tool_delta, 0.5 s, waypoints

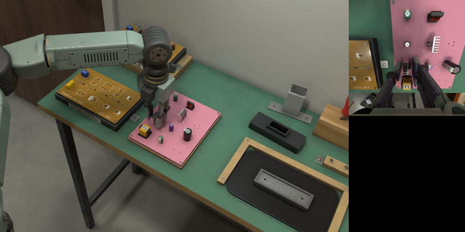R -21 823 727, 0 100 0, 84 0 -54, 25. Camera 1728, 3 75 66, 100 -4 0

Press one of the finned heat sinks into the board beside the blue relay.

R500500500500500500482
